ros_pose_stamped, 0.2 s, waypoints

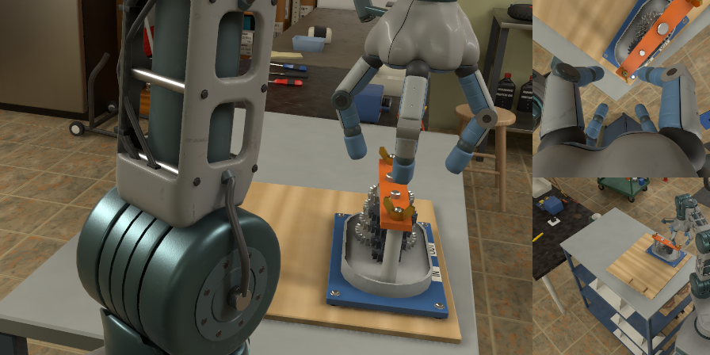R 435 -298 203, 0 0 -100, -14 -99 0, 82, tips 0 -50 158, 49 0 158, 0 51 158, -49 0 158. Base. Camera -221 -210 436, 92 8 -39, 11 -99 5
pose: {position: {x: 0.4345, y: -0.2977, z: 0.2033}, orientation: {x: -0.997, y: 0.072, z: 0.001, w: 0.000}}
gripper: {position: 0.0820}
thumb: {thumb_x: 0.0000, thumb_y: -0.0505, thumb_z: 0.1575}
index: {index_x: 0.0489, index_y: 0.0000, index_z: 0.1578}
middle: {middle_x: 0.0000, middle_y: 0.0505, middle_z: 0.1576}
ring: {ring_x: -0.0489, ring_y: 0.0000, ring_z: 0.1578}
base: {forward: 0.0000, left: 0.0000, turn_left: 0.000}

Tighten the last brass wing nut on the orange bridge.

pose: {position: {x: 0.3937, y: -0.2922, z: 0.2292}, orientation: {x: -0.997, y: 0.073, z: 0.003, w: 0.001}}
gripper: {position: 0.0809}
thumb: {thumb_x: 0.0000, thumb_y: -0.0494, thumb_z: 0.1575}
index: {index_x: 0.0491, index_y: 0.0000, index_z: 0.1577}
middle: {middle_x: 0.0000, middle_y: 0.0501, middle_z: 0.1580}
ring: {ring_x: -0.0490, ring_y: 0.0000, ring_z: 0.1577}
base: {forward: -0.0001, left: 0.0000, turn_left: 0.000}
